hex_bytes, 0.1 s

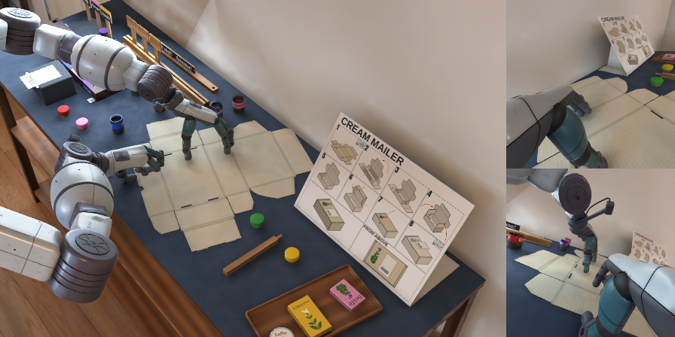R -313 1305 1274, 26 92 30, 91 -34 24, 36, tips 23 18 138, 24 94 138, 8 55 93. L -142 1299 1359, 11 93 -35, -98 5 -18, 98, tips 22 0 154, 30 -116 155, 7 -120 154. Base. Camera 1324, 0 71 70, 100 0 0

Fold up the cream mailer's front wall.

81C8837A979A85B839BAE8008008008008008008008008008008008008008008003818007D17FE80081A80A800800800800800800
